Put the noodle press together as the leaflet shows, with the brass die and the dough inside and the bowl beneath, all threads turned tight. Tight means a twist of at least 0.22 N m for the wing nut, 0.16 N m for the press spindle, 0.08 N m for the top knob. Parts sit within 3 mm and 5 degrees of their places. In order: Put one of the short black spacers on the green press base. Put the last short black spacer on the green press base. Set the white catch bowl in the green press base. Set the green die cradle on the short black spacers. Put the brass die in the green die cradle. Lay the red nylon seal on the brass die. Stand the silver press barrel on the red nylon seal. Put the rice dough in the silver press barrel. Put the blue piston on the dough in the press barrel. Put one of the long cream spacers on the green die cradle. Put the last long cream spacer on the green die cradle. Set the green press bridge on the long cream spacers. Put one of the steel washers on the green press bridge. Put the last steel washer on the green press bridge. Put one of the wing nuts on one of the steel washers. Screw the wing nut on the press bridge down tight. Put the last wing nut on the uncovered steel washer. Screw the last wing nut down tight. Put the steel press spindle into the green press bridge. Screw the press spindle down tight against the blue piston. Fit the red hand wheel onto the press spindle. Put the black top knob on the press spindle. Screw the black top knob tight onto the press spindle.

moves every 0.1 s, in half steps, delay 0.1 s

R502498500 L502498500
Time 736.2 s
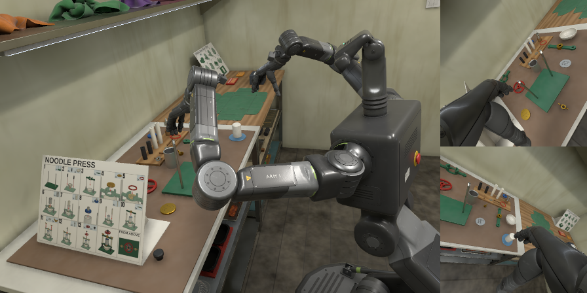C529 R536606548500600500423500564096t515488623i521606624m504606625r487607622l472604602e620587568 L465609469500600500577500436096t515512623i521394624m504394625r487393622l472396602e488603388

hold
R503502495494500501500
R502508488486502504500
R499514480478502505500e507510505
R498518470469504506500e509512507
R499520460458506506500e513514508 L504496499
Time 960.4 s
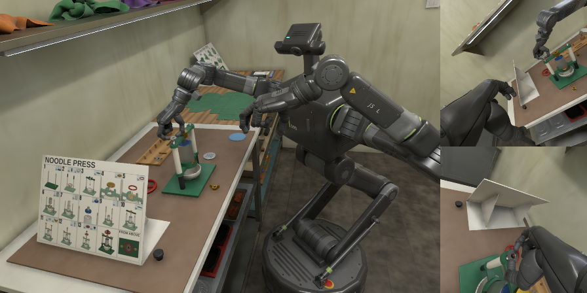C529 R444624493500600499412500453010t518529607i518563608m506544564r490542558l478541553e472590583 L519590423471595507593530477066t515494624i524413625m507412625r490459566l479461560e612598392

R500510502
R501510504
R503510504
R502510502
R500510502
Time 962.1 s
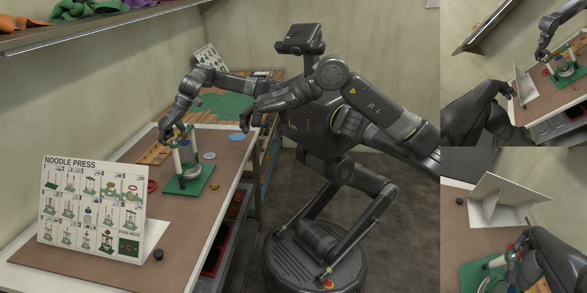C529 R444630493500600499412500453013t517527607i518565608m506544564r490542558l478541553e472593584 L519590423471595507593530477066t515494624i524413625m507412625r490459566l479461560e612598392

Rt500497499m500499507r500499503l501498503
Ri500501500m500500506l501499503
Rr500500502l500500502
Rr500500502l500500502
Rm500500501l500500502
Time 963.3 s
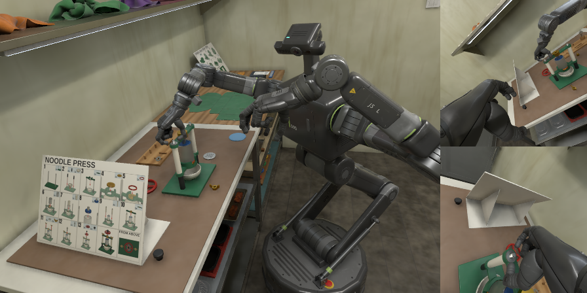C529 R443628494500600500411500454020t517522606i517572608m506543574r490541565l479539559e472593583 L519590423471595507593530477066t515494624i524413625m507412625r490459566l479461560e612598392

R442478560509520505500e509486519
R429498572513524504500e504498518
R427514575513524504500e502504516
R437538573513524504500
R448554574513526504500
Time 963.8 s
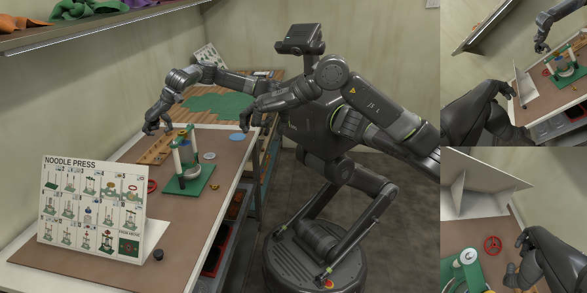C529 R427626510497600510404500470020t517522606i517572608m506543574r490541565l479539559e473591587 L519590423471595507593530477066t515494624i524413625m507412625r490459566l479461560e612598392

R458560576513526504500
R465556582513524504500
R468552587514524502500
R468550589514524502500e503516524
R470554587514526502500e505512522
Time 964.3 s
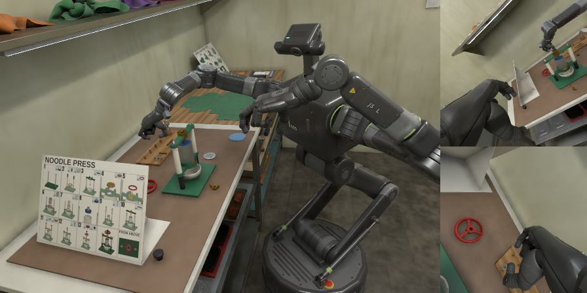C529 R416641531499598522400500493020t517522606i517572608m506543574r490541565l479539559e473597594 L519589423471595507593530477066t515494624i524413625m507412625r490459566l479461560e612598392

R471558583514526500500
R474568574514524498500
R476578564514524500500
R483588551514524500500
R487594536514524498500
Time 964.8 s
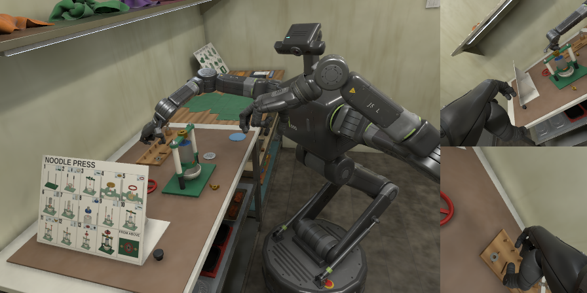C529 R409659550505594533401500515020t517522606i517572608m506543574r490541565l479539559e473603598 L519590423471596507593530477066t515494624i524413625m507412625r490459566l479461560e612598392

R493586521510520499500e485530468
R497568508508516499500
R501540504
hold
R502498500
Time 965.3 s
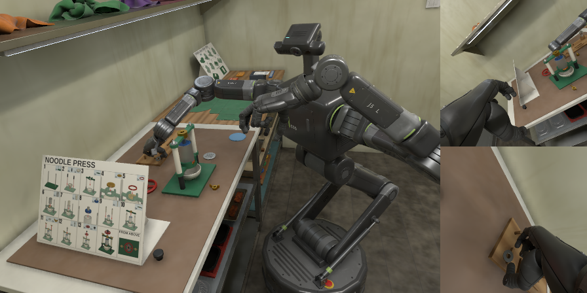C529 R407677554512591539404500529020t517522606i517572608m506543574r490541565l479539559e470611591 L518590423471596507593530477066t515494624i524413625m507412625r490459566l479461560e612598392

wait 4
R502498500
hold
hold
R502498500
hold
hold
hold
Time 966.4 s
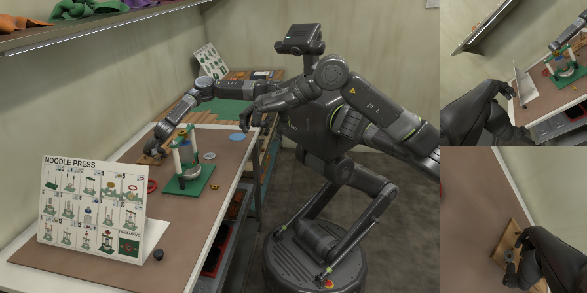C529 R408677554512591539404500528020t517522606i517572608m506543574r490541565l479539559e470611591 L519590423471596507593530477066t515494624i524413625m507412625r490459566l479461560e612598392

R502504502
R502508502
R502510502
R502510502
R502510502
R502506502
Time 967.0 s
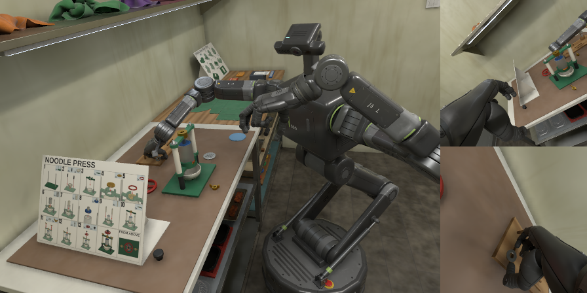C529 R408679554512591539404500528020t517522606i517572608m506543574r490541565l479539559e470612591 L519590423471596507593530477066t515494624i524413625m507412625r490459566l479461560e612598392

hold
hold
Rt500502500i500498500
Rt500505500i500495500
hold
Ri500495500
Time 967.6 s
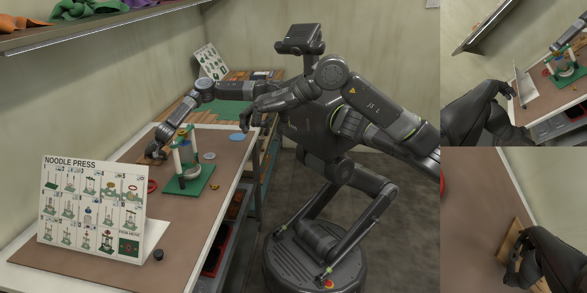C529 R408680554512591539404500528016t517525606i517568608m506543574r490541565l479539559e470612591 L519590423471596507593530477066t515494624i524413625m507412625r490459566l479461560e612598392

Rt500502500i500495500
Ri500495500
Rt500498500i500499500
Rt500500499i500498499m500500499l500501500
Rt500503498i500497498m500500497r500500497l501501498
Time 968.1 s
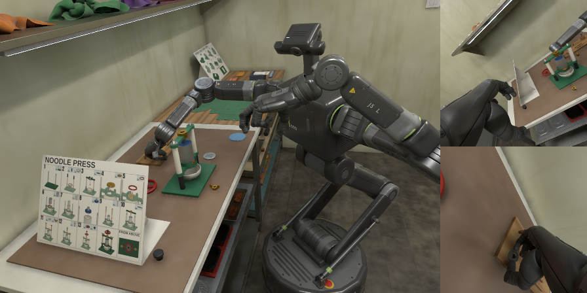C529 R408680554512591539404500528013t517526607i518564608m506543574r490541565l479539559e470612591 L519590423471596507593530477066t515494624i524413625m507412625r490459566l479461560e612598392

Rt500503499
Rt501503500i501496499m500500497l501500497
Rm500500497r499500497
Rm500500497l500500498
Rt500502499m500500497r500500497l500500498
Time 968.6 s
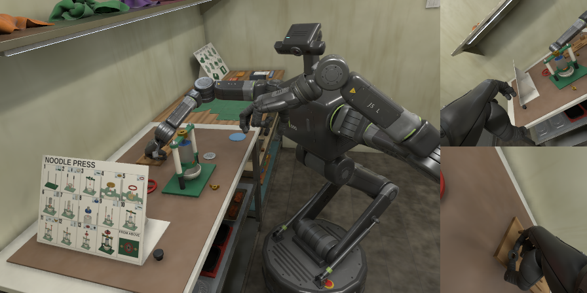C529 R408680554511591539404500528010t518528607i518563608m506543569r490541562l479539556e470612591 L519590423471595507593530477066t515494624i524413625m507412625r490459566l479461560e612598392

R500494502
R500480502m500500497r500501498l500501498
R502456502498496500500
R506428501492482503500
R510408503488472504500m500501499r500501498l500501499e524462559
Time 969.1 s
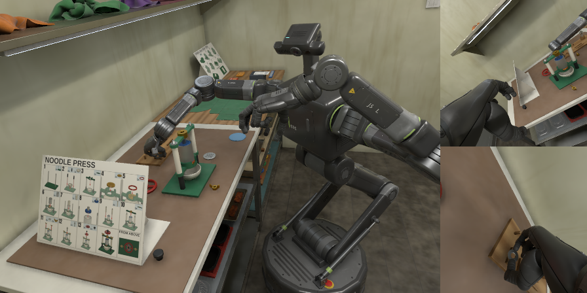C529 R408674554510592538403500526010t518529607i518563608m506543565r490541559l478540553e471611592 L518590423471596507593530477066t515494624i524413625m507412625r490459566l479461560e612598392

R517400504486466502500e529462563
R526404498486466500500e533468562
R540408495486466500500
R553416489486466500500
R562422481486466498500
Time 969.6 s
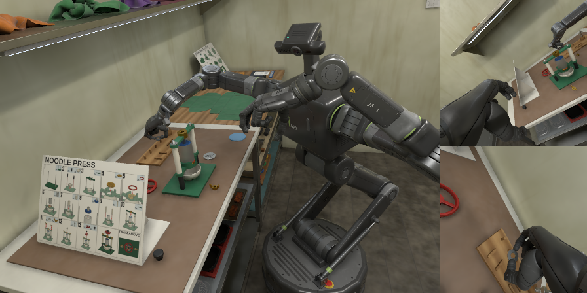C529 R414650553499596528400500496010t518529607i518563608m506544565r490542557l478541552e478602608 L519589423471595507593530477066t515494624i524413625m507412625r490459566l479461560e612598392

R567428475486466498500
R566432467487466496500
R564434463487464496500
R565434459487464494500
R567436459487466492500e512486511
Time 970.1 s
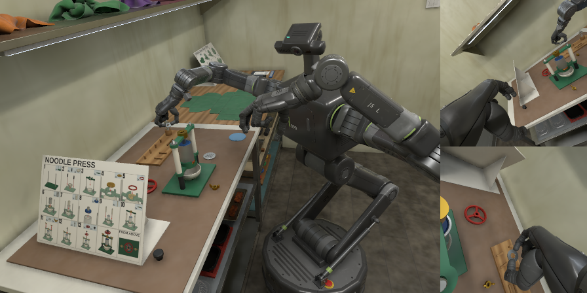C529 R430633545494599515406499465010t518529607i518563608m506544565r490542557l478541552e485600618 L519590423471596507593530477066t515494624i524413625m507412625r490459566l479461560e612598392

R571442458487466492500e511482509
R575448459487466492500
R579458461487466492500
R572476468489470491500
R552498479493478493500
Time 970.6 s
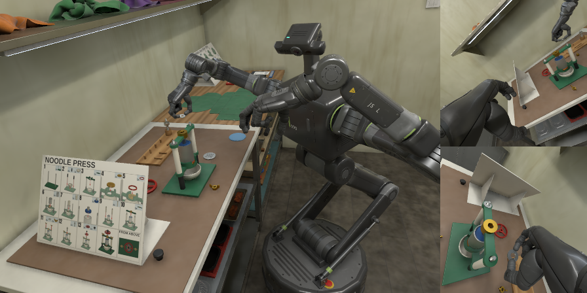C529 R450620534497600503421500438010t518529607i518563608m506544565r490542557l478541552e487597620 L519589423471595507593530477066t515494624i524413625m507412625r490459566l479461560e612598392

R531512488495486495500
R513510494
hold
hold
R500500502
R500506502
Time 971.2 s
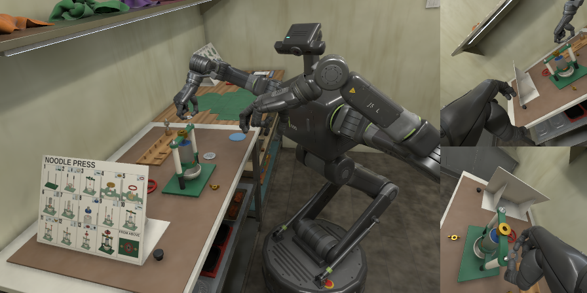C529 R455621531500600500427500432010t518529607i518563608m506544565r490542557l478541552e488598621 L519590423471596507593530477066t515494624i524413625m507412625r490459566l479461560e612598392

R502510502
R502510502
R502508502
R502510502
R502510502
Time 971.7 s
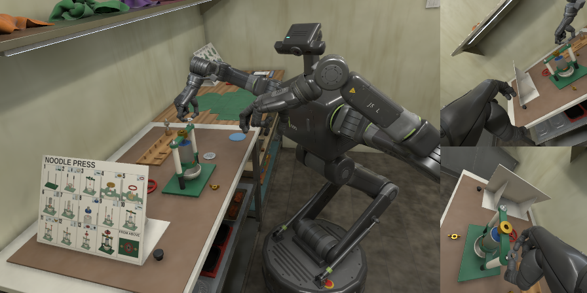C529 R455624531500600500427500432010t518529607i518563608m506544565r490542557l478541552e488600622 L519589423471596507593530477066t515494624i524413625m507412625r490459566l479461560e612598392

R502510502
R502510500500498500500
R500512500
R500510502500500500500
R502498502500500500500
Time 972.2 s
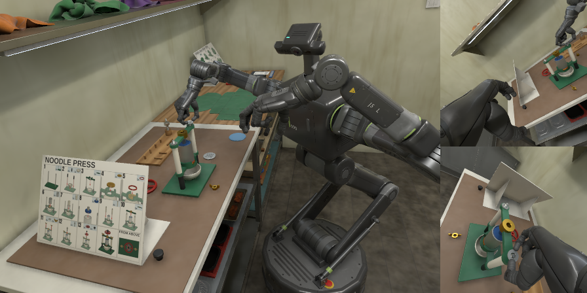C529 R455627531500600500427500431010t518529607i518563608m506544565r490542557l478541552e488601622 L519589423471595507593530477066t515494624i524413625m507412625r490459566l479461560e612598392

Rt499504498i500495499
R502492500
hold
hold
hold
hold
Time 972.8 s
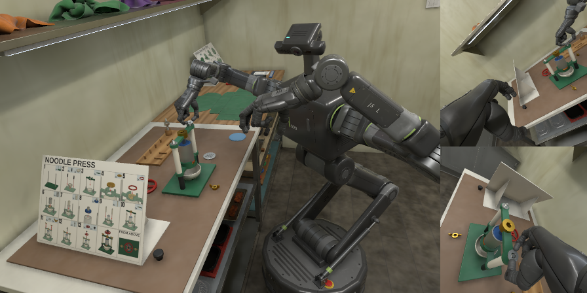C529 R455627531500600500427500431010t517529607i518563609m506544565r490542557l478541552e488601622 L519590423471596507593530477066t515494624i524413625m507412625r490459566l479461560e612598392

R502502502
R502506502
R500510502
R500510502
R502508502
hold
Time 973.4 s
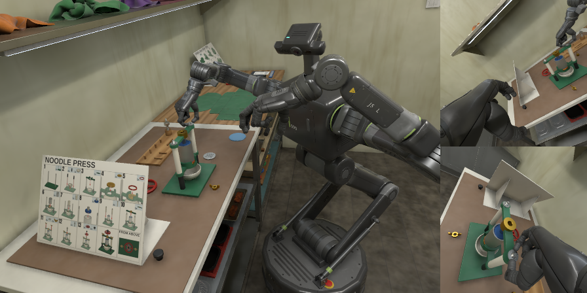C529 R455629531500600500427500431010t517529607i518563609m506544565r490542557l478541552e489602623 L519590423471596507593530477066t515494624i524413625m507412625r490459566l479461560e612598392

R502500500
hold
hold
Rt500502499i501496498
Rt500501499i500499499
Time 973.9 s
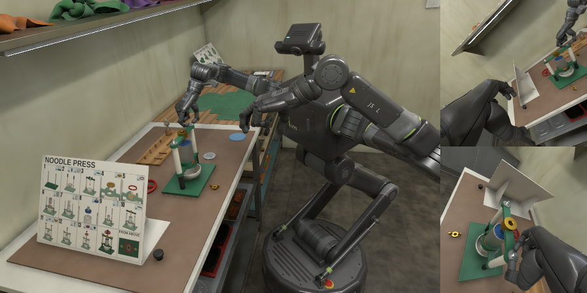C529 R455629531500600500427500431010t517529607i518563609m506544565r490542557l478541552e489602623 L519589423471595507593530477066t515494624i524413625m507412625r490459566l479461560e612598392

Rt500499500i500501500
Rt500498500
Rt500497500i500502500
Rt499496500i499505500m500500502r500499501l500499501
Rt499494500i499508500m500499505r500499502l500499504
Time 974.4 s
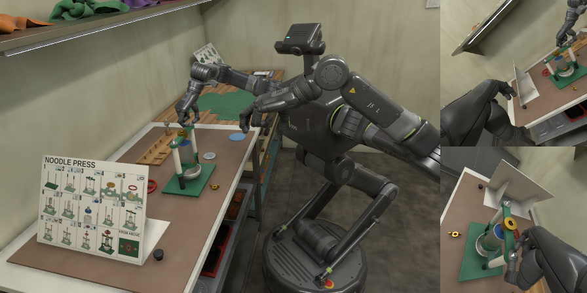C529 R455630531500600500427500431013t517527607i518565609m506544565r490542557l478541552e489602623 L519590423471596507593530477066t515494624i524413625m507412625r490459566l479461560e612598392

Rt499496500i499506499m500500506r500499506
Rt500498500m500500506
Rm500500504l500500502
Rm500500503r500500502
Rr500500502l500500502
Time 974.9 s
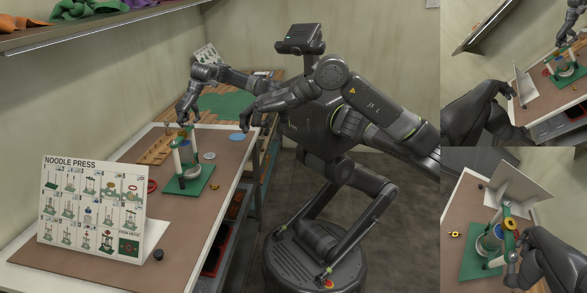C529 R455630531500600500427500431021t516522607i517572608m506544573r490541563l478540557e489602623 L519589423471596507593530477066t515494624i524413625m507412625r490459566l479461560e612598392

Rm500500501r500500502
Rr500500502l501500501
Rl501499502
Rl501499501
R499490504
R493480509
R479490523
R460522544
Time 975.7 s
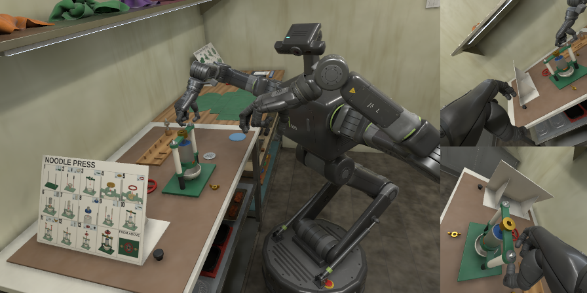C529 R455628532500600500427500431021t517522607i517572608m506544574r490541566l479539559e489602623 L519590423471596507593530477066t515494624i524413625m507412625r490459566l479461560e612598392

R458536546
R476522528
hold
hold
hold
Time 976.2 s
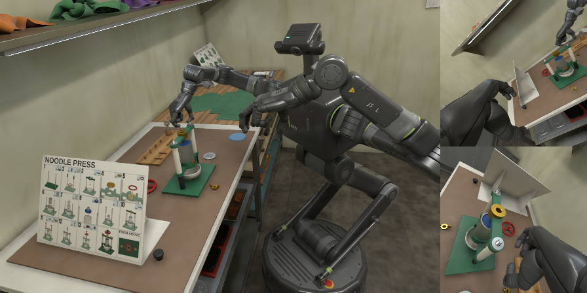C529 R447633539500600500427500431021t517522607i517572608m506544574r490541566l479539559e492606627 L518589423471596507593530477066t515494624i524413625m507412625r490459566l479461560e612598392

hold
hold
Rt500500501i500501502
Rt501495508i499507510
Rt502483516i498520516
Rt500472515i499527513
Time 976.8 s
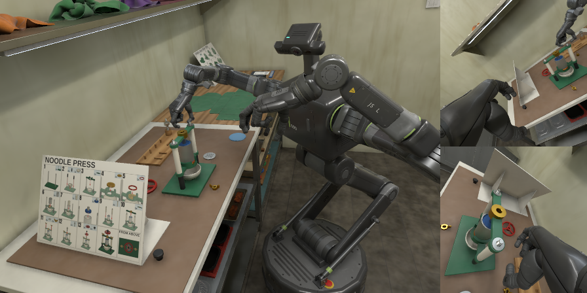C529 R447632539500600500427500431026t517519612i516577615m506544574r490541566l479539559e492606627 L519589423471596507593530477066t515494624i524413625m507412625r490459566l479461560e612598392

Rt500473508i500521506
Rt498482501
Rt498493499i501505499
Rt498497499i500503499
hold
R495512509t499505501i499493501
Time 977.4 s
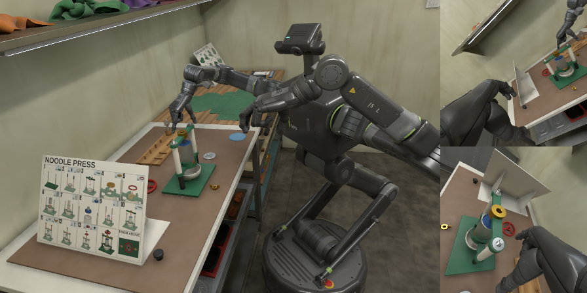C529 R447632539500600500427500431071t516488623i515605624m506544574r490541566l479539559e492606627 L519589423471596507593530477066t515494624i524413625m507412625r490459566l479461560e612598392

R483538526t500511501i500489501
R470564543500490500500t500512501i500489501
R459578552500478500500t500513500i500489500
R455584557500468500500t500512500i500487500
R458584562500464500500t500512500i500487500
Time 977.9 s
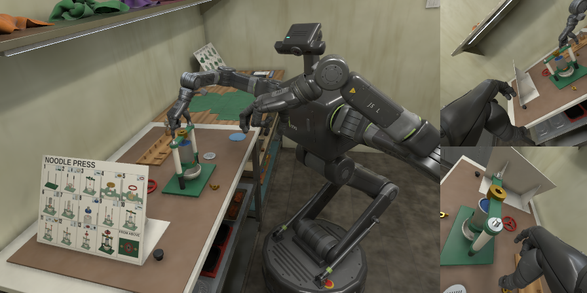C529 R442644546500600500433500426051t515501624i515592625m506544574r490541566l479539559e495610631 L519589423471595507593530477066t515494624i524413625m507412625r490459566l479461560e612598392

R465582567500468502500t500513500i500487500
R474580574500478502500t500511500i500488500
R485574567500488502500t500509500i500495500
R493566551t500507500i500496500
R498546529t500501500i500495500r500500499
